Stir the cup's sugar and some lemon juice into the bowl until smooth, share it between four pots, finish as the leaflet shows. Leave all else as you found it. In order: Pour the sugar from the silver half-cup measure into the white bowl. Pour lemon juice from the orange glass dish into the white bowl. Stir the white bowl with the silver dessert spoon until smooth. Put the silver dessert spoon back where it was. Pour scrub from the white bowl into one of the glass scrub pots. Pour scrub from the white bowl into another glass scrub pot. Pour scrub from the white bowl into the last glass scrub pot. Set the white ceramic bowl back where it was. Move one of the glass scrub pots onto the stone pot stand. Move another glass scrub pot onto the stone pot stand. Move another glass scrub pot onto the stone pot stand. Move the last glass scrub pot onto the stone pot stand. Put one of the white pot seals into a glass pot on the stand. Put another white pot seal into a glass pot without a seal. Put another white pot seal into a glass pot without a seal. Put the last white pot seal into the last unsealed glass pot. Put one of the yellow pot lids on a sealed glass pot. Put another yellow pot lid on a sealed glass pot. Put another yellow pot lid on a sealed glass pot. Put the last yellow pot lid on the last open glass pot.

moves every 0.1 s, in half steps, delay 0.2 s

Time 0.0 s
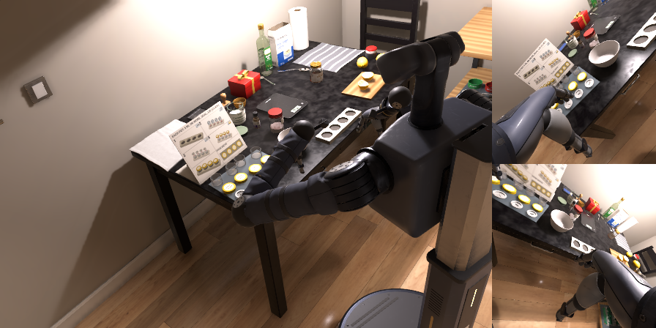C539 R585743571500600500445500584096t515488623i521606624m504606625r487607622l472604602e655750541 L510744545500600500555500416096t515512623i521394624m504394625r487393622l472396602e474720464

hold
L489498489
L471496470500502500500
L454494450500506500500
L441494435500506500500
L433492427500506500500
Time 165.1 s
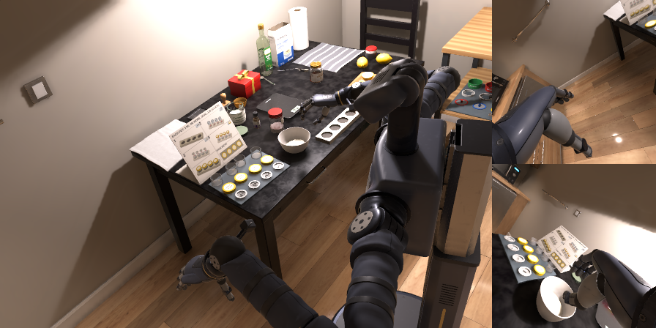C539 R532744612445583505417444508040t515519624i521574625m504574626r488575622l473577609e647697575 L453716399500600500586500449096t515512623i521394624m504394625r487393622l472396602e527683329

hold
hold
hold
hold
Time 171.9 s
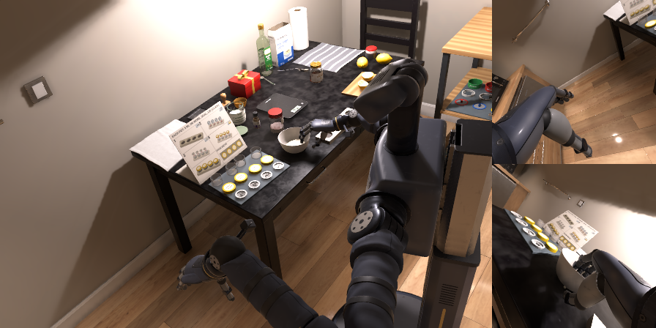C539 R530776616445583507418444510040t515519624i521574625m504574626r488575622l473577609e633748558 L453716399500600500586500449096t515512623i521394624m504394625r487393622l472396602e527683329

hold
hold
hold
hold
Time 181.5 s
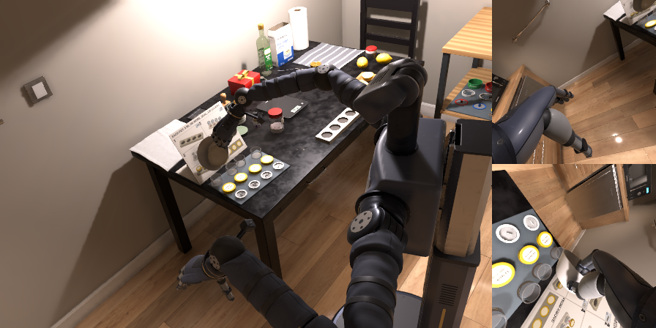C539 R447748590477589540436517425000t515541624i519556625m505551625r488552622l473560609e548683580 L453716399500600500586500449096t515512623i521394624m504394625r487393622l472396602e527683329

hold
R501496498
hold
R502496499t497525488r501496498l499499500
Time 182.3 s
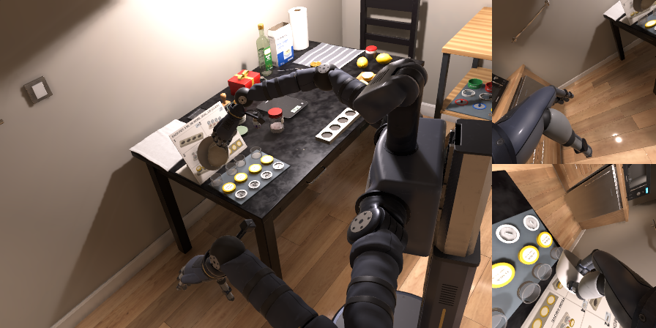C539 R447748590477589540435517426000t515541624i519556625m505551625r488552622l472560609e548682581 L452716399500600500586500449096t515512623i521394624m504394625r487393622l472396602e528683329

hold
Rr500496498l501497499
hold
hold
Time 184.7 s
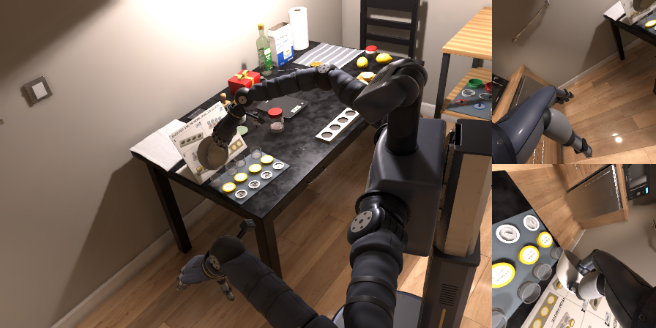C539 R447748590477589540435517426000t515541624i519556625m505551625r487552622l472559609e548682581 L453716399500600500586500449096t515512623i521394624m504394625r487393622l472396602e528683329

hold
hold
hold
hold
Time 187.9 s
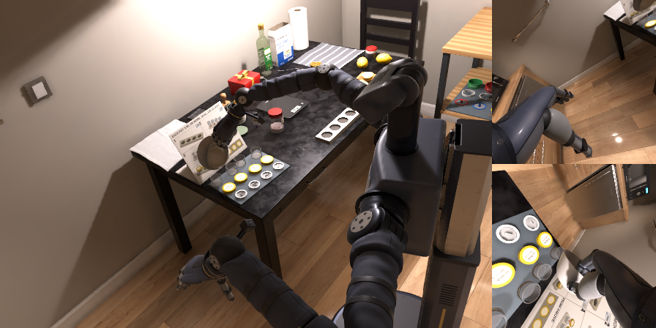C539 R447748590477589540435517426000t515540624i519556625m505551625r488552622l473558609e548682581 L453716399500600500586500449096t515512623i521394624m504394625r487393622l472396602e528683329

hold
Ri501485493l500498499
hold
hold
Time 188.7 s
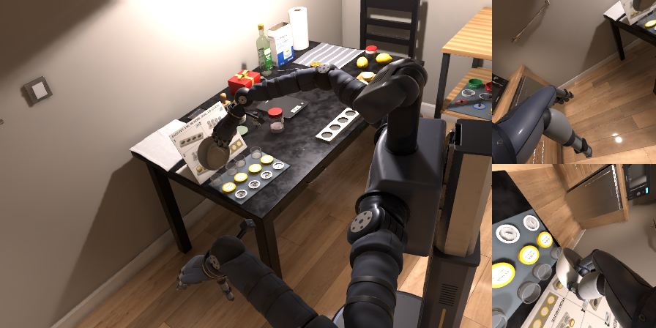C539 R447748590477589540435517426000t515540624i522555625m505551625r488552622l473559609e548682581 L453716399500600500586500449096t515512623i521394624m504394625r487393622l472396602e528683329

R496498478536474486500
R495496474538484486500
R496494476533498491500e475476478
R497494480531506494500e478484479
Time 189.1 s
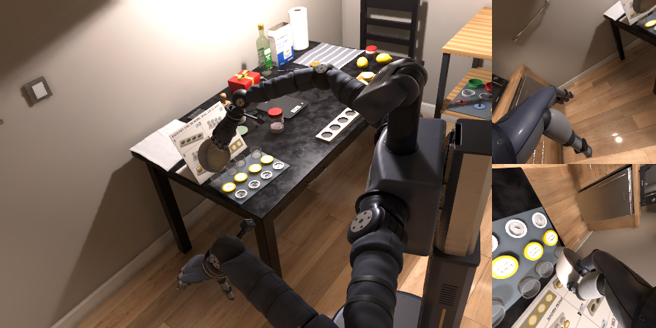C539 R447748589477584550445531422000t515540624i522555625m505551625r488552622l473559609e545680578 L453716399500600500586500449096t515512623i521394624m504394625r487393622l472396602e528683329

R497496482528506495500e475486478
R497494488516504498500t497525488i499489495r501495498l499498500e484490486
hold
R502498499500500500500
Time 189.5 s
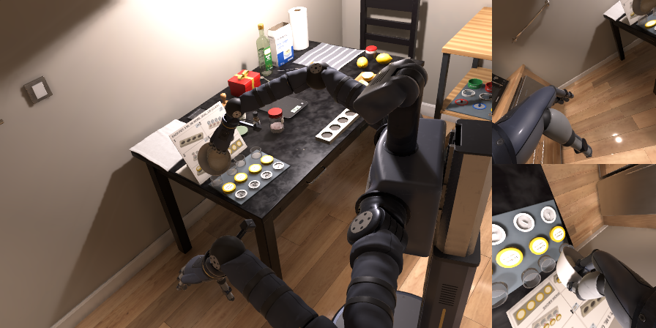C539 R446747585483571568447552433000t515540624i522555625m505551625r488552622l473559608e540676573 L453716399500600500586500449096t515512623i521394624m504394625r487393622l472396602e527683329

hold
Ri498490496l500497499
hold
R501498498
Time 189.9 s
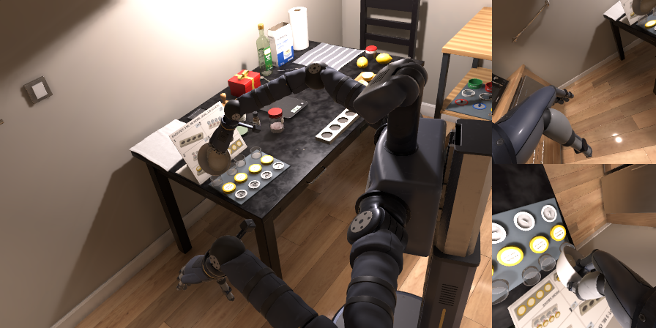C539 R446746585484570570447554434000t515540624i522555624m505551625r488552622l473559609e539675572 L453716399500600500586500449096t515512623i521394624m504394625r487393622l472396602e527683329

Rt497524489i499488495l499497499
R501498496509502502500
R498498486530510504500e483494484
R494498477546516509500e471504475
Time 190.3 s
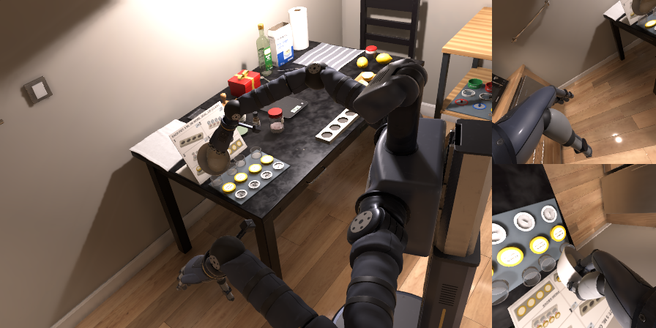C539 R446746584484570570447554434000t515540624i521555625m505551625r488552622l473558608e539675572 L452716399500600500586500449096t515512623i521394624m504394625r487393622l472396602e527683329

R491496473543516505500i500487495l500498500e467512469
R492494479531510500500e470512471
R497494488516506500500e483504482
R501496498506502500500e492502494
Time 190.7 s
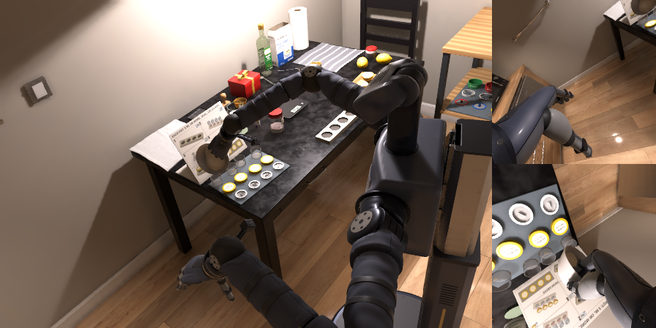C539 R445745581491546588440568458000t515540624i521555624m505551625r488552622l472557608e533677566 L452716399500600500586500449096t515512623i521394624m504394625r487393622l472396602e527683329

Ri499490496l500497499
hold
hold
hold
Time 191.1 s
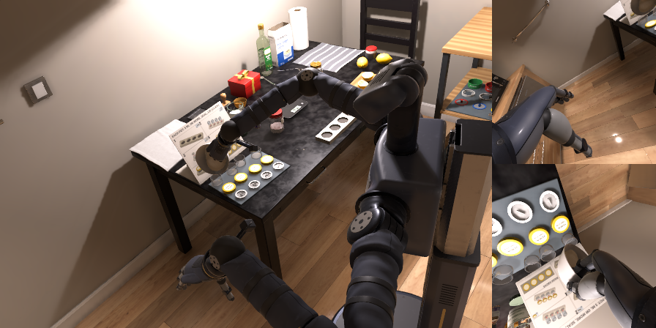C539 R445745580492542590440570462000t515540624i521554624m505551625r488552622l473557608e532677565 L453716399500600500586500449096t515512623i521394624m504394625r487393622l472396602e527683329

hold
hold
hold
R501498498506500500500
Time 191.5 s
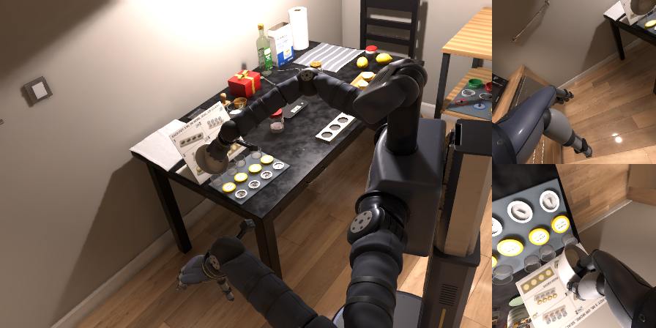C539 R445745580492542590440571462000t515540624i521555624m505551625r488552622l473556608e532677565 L452716399500600500586500449096t515512623i521394624m504394625r487393622l472396602e527683329

R501498498510498499500e493506496
R499500498508498498500
hold
hold
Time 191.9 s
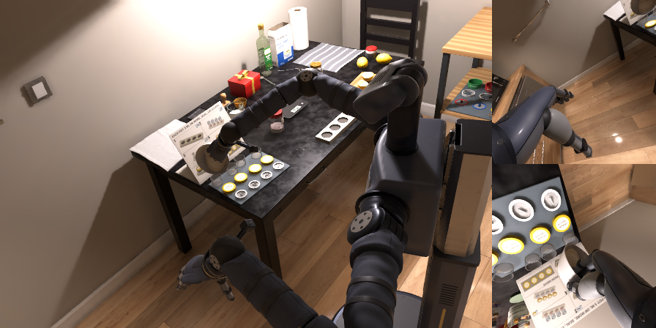C539 R445745580492539592441572465000t515540624i521555624m505551625r488552622l473556608e531677565 L453716399500600500586500449096t515512623i521394624m504394625r487393622l472396602e527683329

R501496498501500502500
R501496498
hold
Rr500495497l499498500
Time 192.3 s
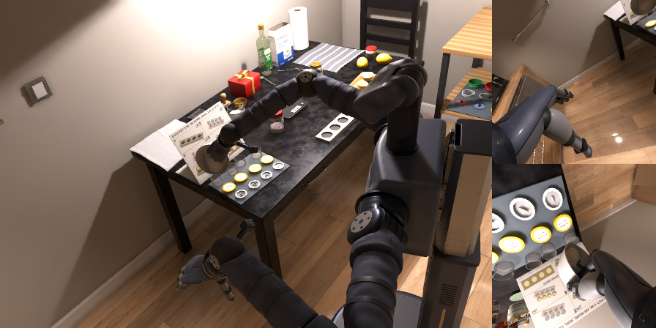C539 R445745580492537592441573465000t515540624i521554624m505551625r488552622l473556608e531678564 L452716399500600500586500449096t515512623i521394624m504394625r487393622l472396602e527683329

hold
hold
hold
hold
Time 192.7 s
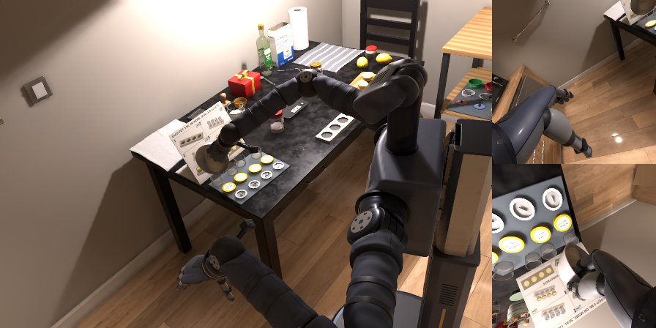C539 R445745580492537592441573465000t515540624i521555624m505551625r487551622l472556609e531678565 L452716399500600500586500449096t515512623i521394624m504394625r487393622l472396602e527683329

hold
hold
hold
hold
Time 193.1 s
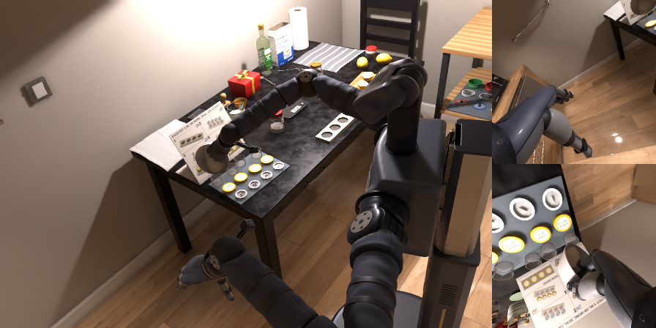C539 R445745580492537592441573465000t515540624i521555624m505551625r487551622l472556609e531678565 L452716399500600500586500449096t515512623i521394624m504394625r487393622l472396602e527683329

hold
hold
hold
hold
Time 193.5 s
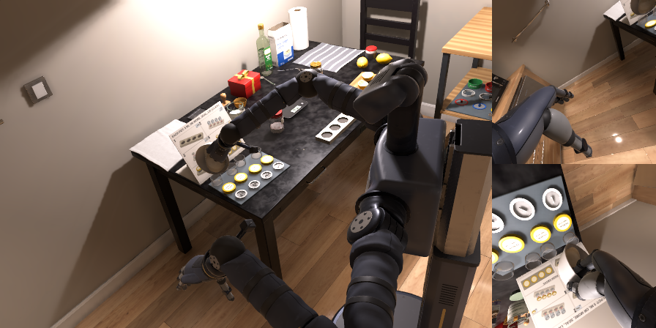C539 R445745580492537592441573465000t515540624i521555624m505551625r487551622l472556609e531678565 L452716399500600500586500449096t515512623i521394624m504394625r487393622l472396602e527683329

R498498492512504497500l500497499
R496500486521508494500e471516468
R496500486515506496500e480516478
hold
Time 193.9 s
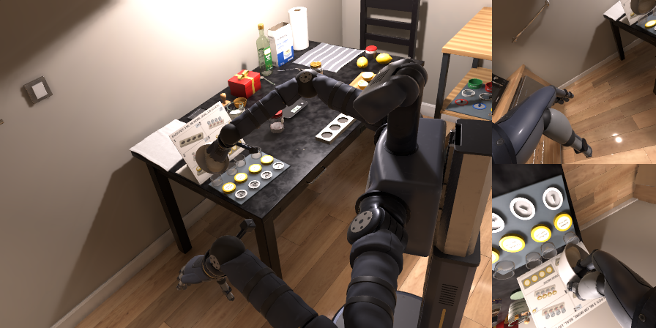C539 R445745580494535594442575468000t515540624i521555624m505551625r487551622l472556609e530678563 L453716399500600500586500449096t515512623i521394624m504394625r487393622l472396602e527683329

hold
hold
hold
hold
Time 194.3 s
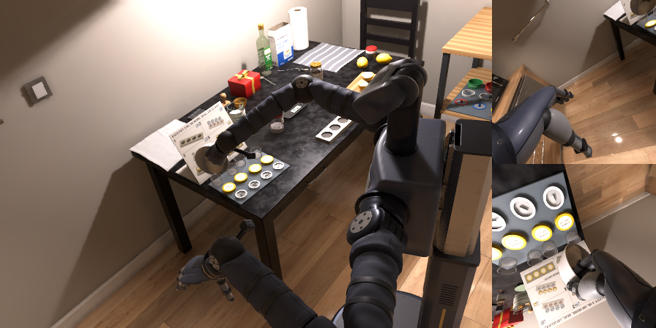C539 R444745578497528596443578475000t515539624i521555624m505551625r487551621l472555608e527680560 L452716399500600500586500449096t515512623i521394624m504394625r487393622l472396602e527683329

hold
hold
hold
hold
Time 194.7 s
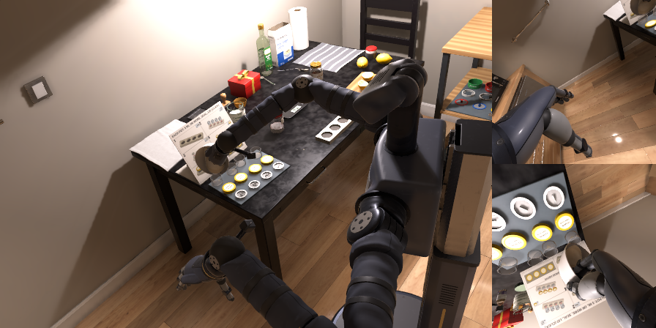C539 R444745578497528596443578475000t515539624i521555624m505551625r487551621l472555608e527680560 L452716399500600500586500449096t515512623i521394624m504394625r487393622l472396602e527683329

hold
hold
hold
hold
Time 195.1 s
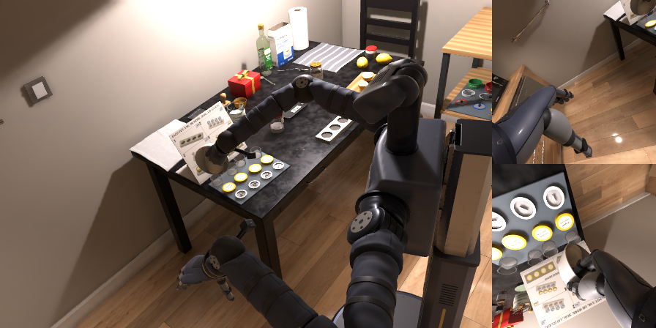C539 R444745578497529596443578475000t515539624i521555624m505551625r487551621l472555608e527680560 L452716399500600500586500449096t515512623i521394624m504394625r487393622l472396602e527683329

hold
hold
hold
hold
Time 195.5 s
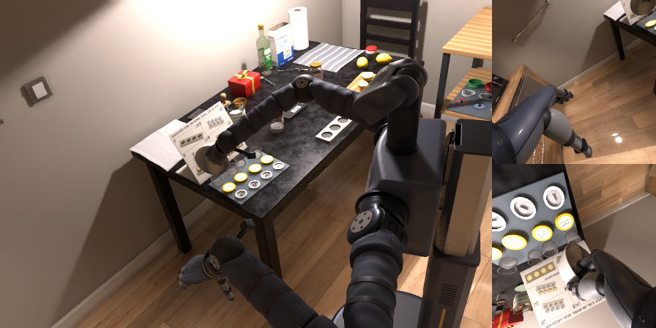C539 R444745578497529596443578475000t515539624i521555624m505551625r487551621l472555608e527680560 L453716399500600500586500449096t515512623i521394624m504394625r487393622l472396602e527683329

R498496492512504499500
R496496486522506496500
R497498488518504497500e479518476
Re492512494
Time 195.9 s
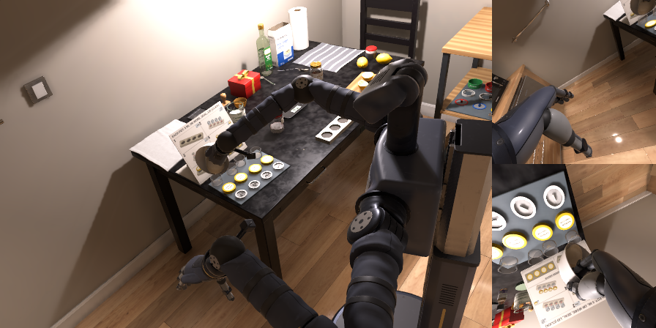C539 R444744578498525597443579478000t515539624i521554624m505551625r487551621l472555608e526680559 L453716399500600500586500449096t515512623i521394624m504394625r487393622l472396602e527683329

hold
hold
hold
hold
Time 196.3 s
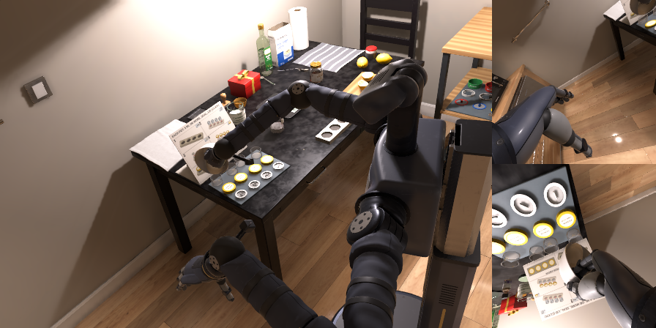C539 R444744577500518598444581485000t515539624i521554624m505551625r487551621l472555608e524682556 L452716399500600500586500449096t515512623i521394624m504394625r487393622l472396602e527683329

hold
hold
hold
hold
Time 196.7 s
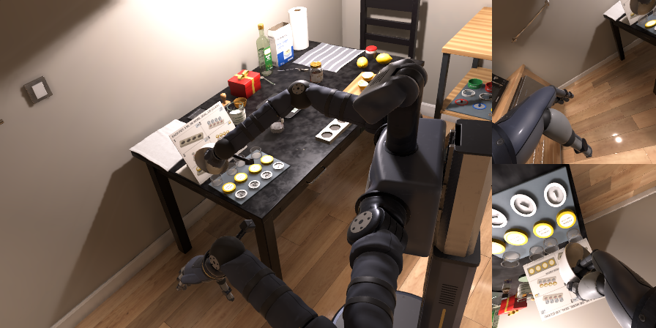C539 R444744577500518598444581485000t515539624i521554624m505551625r487551621l473555608e524682556 L452716399500600500586500449096t515512623i521394624m504394625r487393622l472396602e527683329

hold
hold
hold
hold
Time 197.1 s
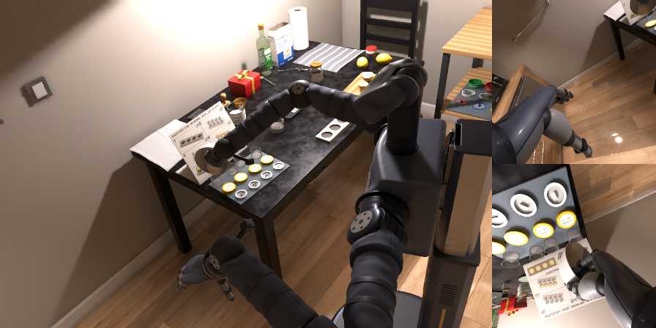C539 R444744577500518598444581485000t515539624i521554624m505551625r487551621l472555608e524682556 L452716399500600500586500449096t515512623i521394624m504394625r487393622l472396602e527683329

hold
hold
hold
hold
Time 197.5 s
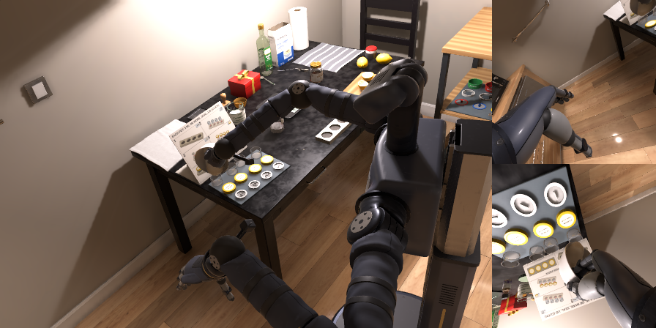C539 R444744577500518598444581485000t515539624i521554624m505551625r487551621l473555608e524682556 L453716399500600500586500449096t515512623i521394624m504394625r487393622l472396602e527683329

R499498490510502499500e491512488
R498498484518506497500e481528476
R498498486514504498500
R498498494
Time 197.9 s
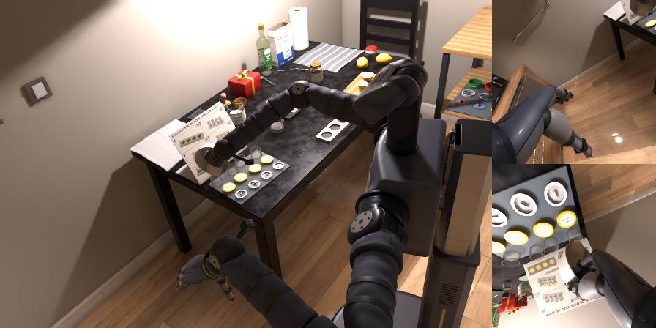C539 R444744576501515599444582488000t515539624i521554624m505551625r487551621l472555608e523683555 L453716399500600500586500449096t515512623i521394624m504394625r487393622l472396602e527683329

R502498499502500499500
R502498501
hold
hold
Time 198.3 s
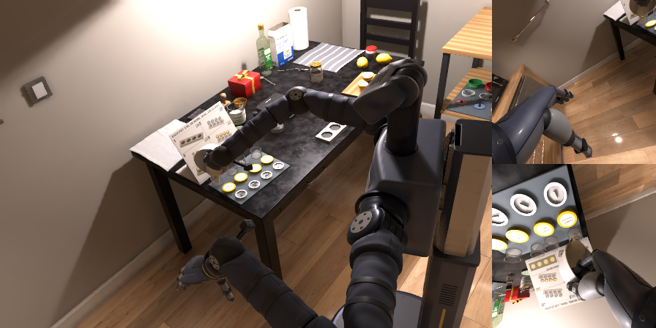C539 R444744574503509600445583494000t515539624i521554624m505551625r487551621l473554608e521686552 L452716399500600500586500449096t515512623i521394624m504394625r487393622l472396602e527683329

hold
hold
R506500521479492506500
R510504539455484510500
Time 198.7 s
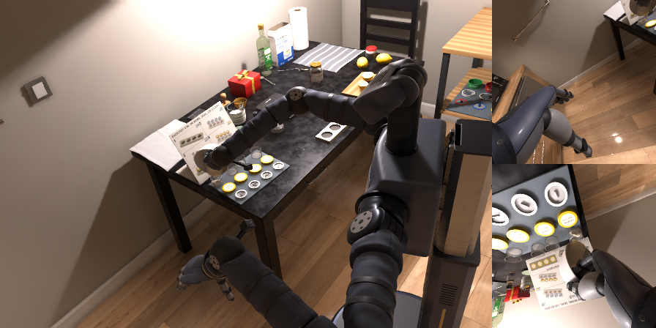C539 R443744574503509600446584494000t515539624i521554624m505551625r487551621l473554608e521686552 L452716399500600500586500449096t515512623i521394624m504394625r487393622l472396602e527683329

R514504546443482511500
R513504542441480511500
R510502537443482513500
R508500531446484514500
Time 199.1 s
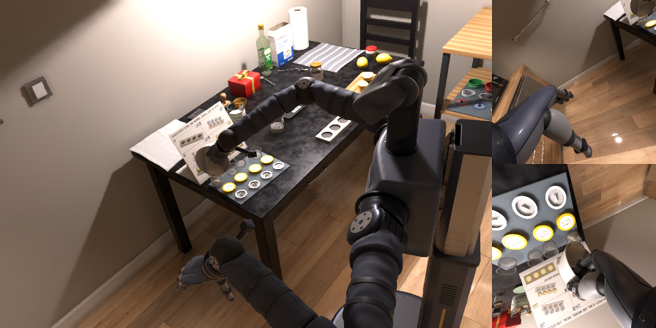C539 R445746581493535593443576467000t515539624i521554624m505551625r487551621l473554608e531684566 L453716399500600500586500449096t515512623i521394624m504394625r487393622l472396602e527683329

R508498529448488516500
R508500529452492515500e547524535
R503498520470494510500e524516519
R500496506e508502506
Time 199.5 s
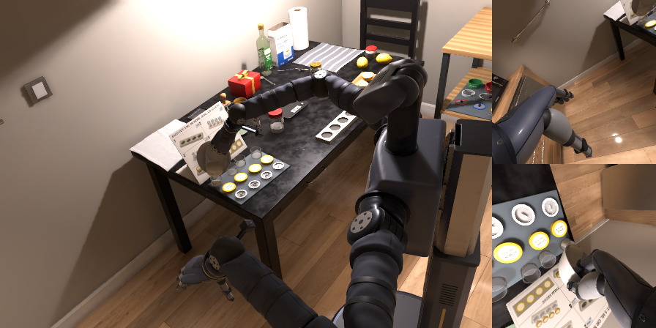C539 R446748587478567571443550435000t515539624i521555625m505550625r487551621l472555608e545688579 L452716399500600500586500449096t515512623i521394624m504394625r487393622l472396602e527683329

hold
hold
R502498499
hold
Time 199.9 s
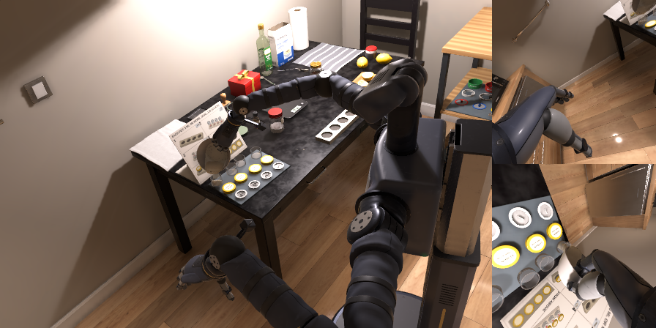C539 R446748589474575561443539427000t515540624i521555625m505550625r487550621l472555608e548690581 L452716399500600500586500449096t515512623i521394624m504394625r487393622l472396602e527683329

hold
hold
hold
hold
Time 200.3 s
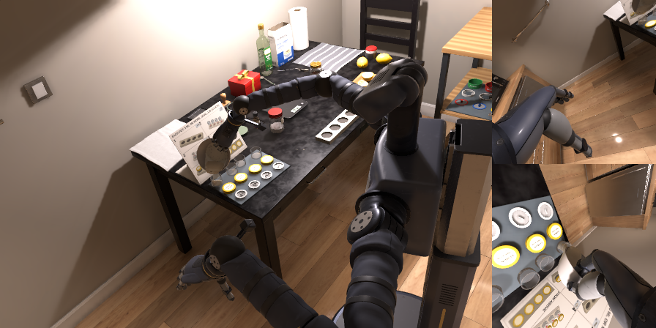C539 R446748589474575561443539427000t515540624i521555625m505550625r487550621l472555608e548690581 L453716399500600500586500449096t515512623i521394624m504394625r487393622l472396602e527683329

hold
hold
hold
hold
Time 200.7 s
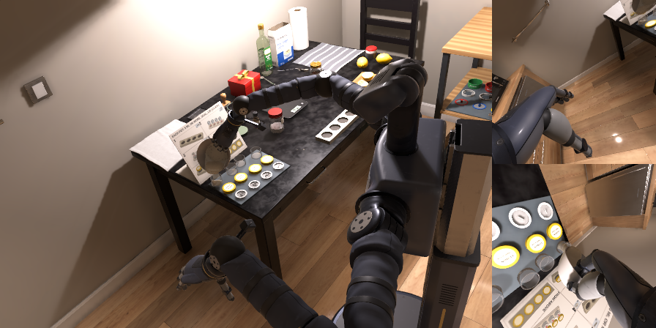C539 R446748589474575561443539427000t515540624i521555625m505550625r487550621l472555608e548690581 L453716399500600500586500449096t515512623i521394624m504394625r487393622l472396602e527683329

hold
hold
hold
hold
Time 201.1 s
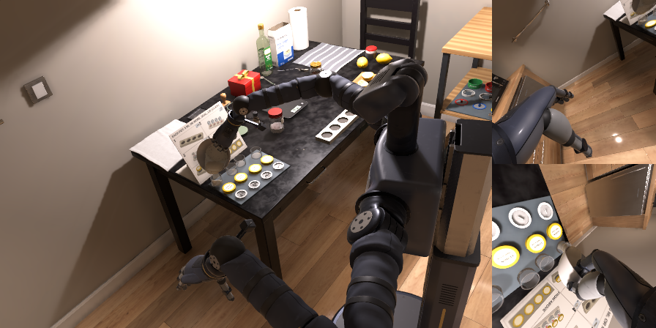C539 R446748589474575561443539427000t515540624i521555625m505550625r487550621l472555608e548690581 L453716399500600500586500449096t515512623i521394624m504394625r487393622l472396602e527683329

hold
hold
hold
hold
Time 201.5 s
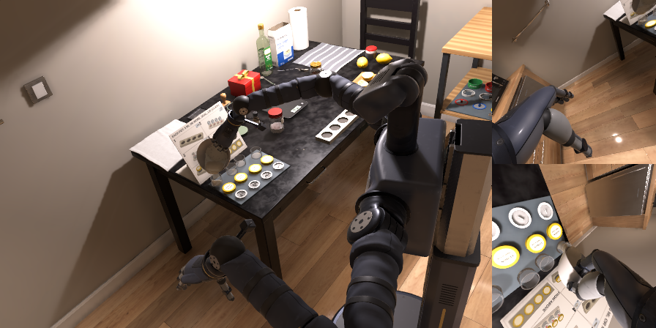C539 R446748589474575561443539427000t515540624i521555625m505550625r487550621l472555608e548690581 L453716399500600500586500449096t515512623i521394624m504394625r487393622l472396602e527683329

hold
Ri500488495r501497499
hold
hold
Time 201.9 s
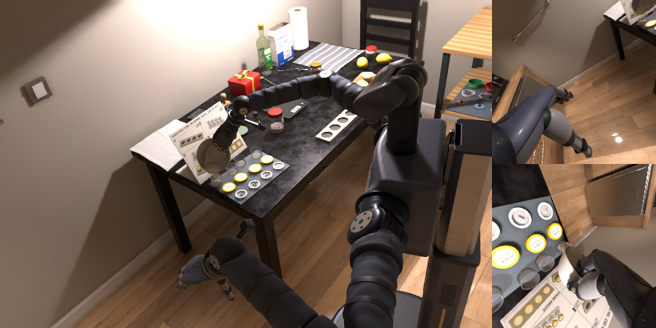C539 R446748589474575561443539427000t515540624i521555625m505550625r487550621l472555608e548690581 L453716399500600500586500449096t515512623i521394624m504394625r487393622l472396602e527683329

Rt498525488i499490495
hold
hold
hold
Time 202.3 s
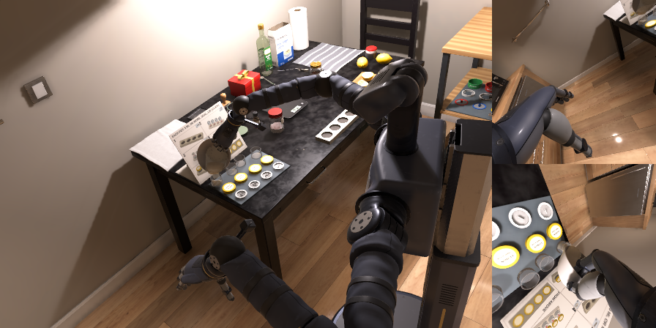C539 R446748589474575561443539427000t515540624i522555625m505550625r488551622l473556609e548690581 L453716399500600500586500449096t515512623i521394624m504394625r487393622l472396602e527683329

hold
hold
hold
hold
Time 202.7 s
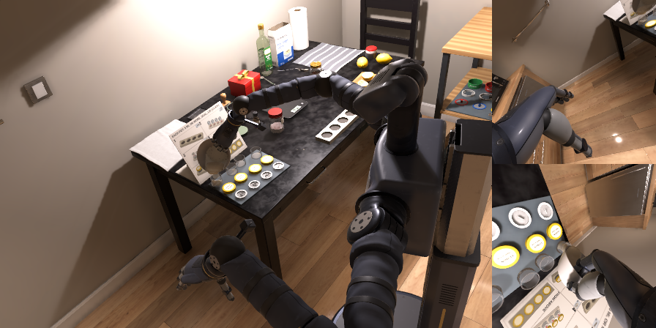C539 R446748589474575561443539427000t515540624i522556624m505550625r488551622l473556609e548690581 L453716399500600500586500449096t515512623i521394624m504394625r487393622l472396602e527683329

hold
hold
hold
hold
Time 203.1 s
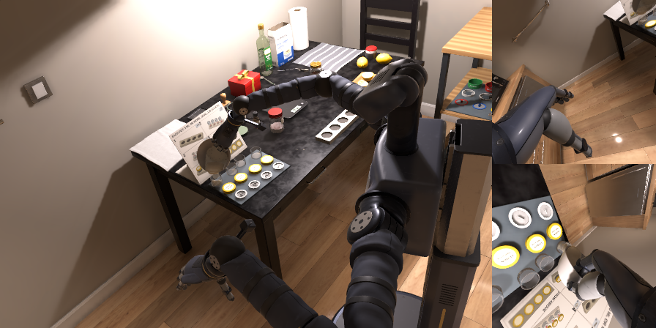C539 R446748589474575561443539427000t515540624i522556624m505550625r488551622l473556609e548690581 L453716399500600500586500449096t515512623i521394624m504394625r487393622l472396602e527683329

hold
hold
Rt497524489i498489496r501496498l501496499
hold
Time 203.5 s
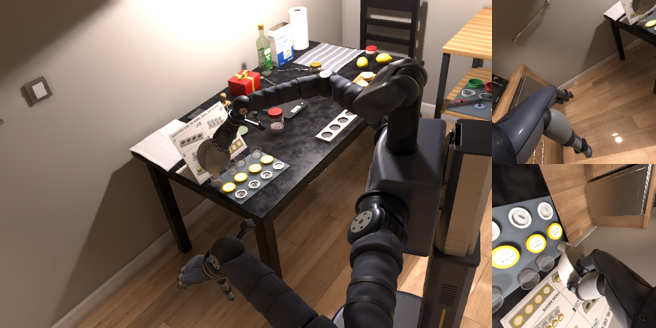C539 R446748589474575561443539427000t515540624i522556624m505550625r488551622l473556609e548690581 L453716399500600500586500449096t515512623i521394624m504394625r487393622l472396602e527683329

hold
Ri499487495r500497499
hold
R508490506498502501500
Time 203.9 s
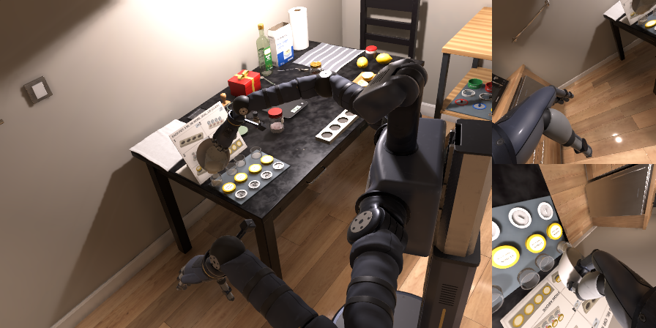C539 R446748589474575561443539427000t515540624i521556625m505550625r488550621l473555609e548690581 L453716399500600500586500449096t515512623i521394624m504394625r487393622l472396602e527683329

R516478514498502499500
R530472527495502497500
R542474541495502495500
R546488548494502493500r501496498
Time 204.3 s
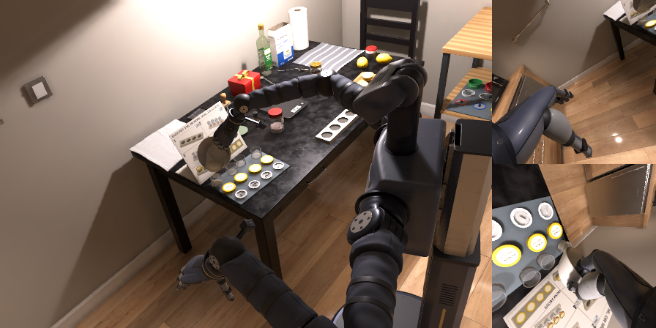C539 R448747591475576560443539428000t515540624i521556625m505550625r488550622l473555609e550689582 L452716399500600500586500449096t515512623i521394624m504394625r487393622l472396602e527683329

R546504548494504493500
R539516539495504495500
R528516528495502497500
R516510514m499492496r500498499
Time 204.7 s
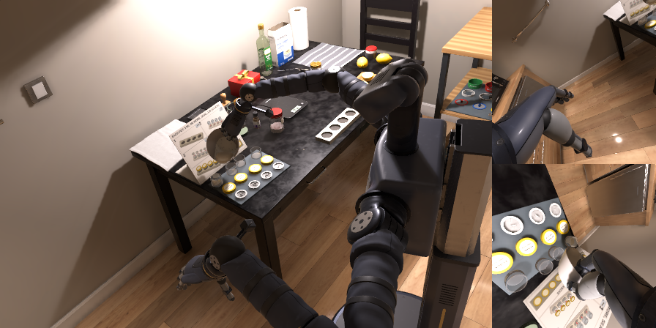C539 R458745600480580557443538427000t515540624i521556625m505550625r488550621l473555609e556689586 L453716399500600500586500449096t515512623i521394624m504394625r487393622l472396602e527683329

hold
hold
Rt496524489i500486494m501495498r501497499l500497499
Rm501496498
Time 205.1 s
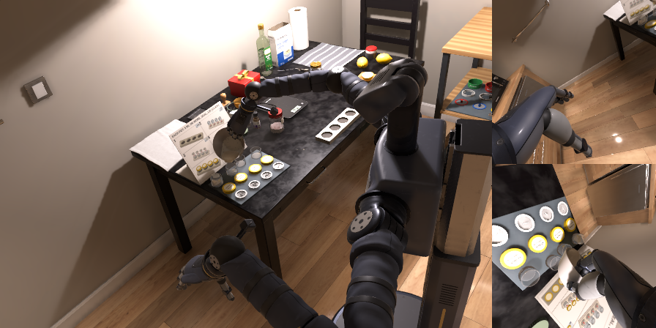C539 R462747604482581556443537427000t515540624i521556625m503550625r488550621l473555609e559690587 L453716399500600500586500449096t515512623i521394624m504394625r487393622l472396602e527683329

hold
Ri499488495m501495497
hold
hold
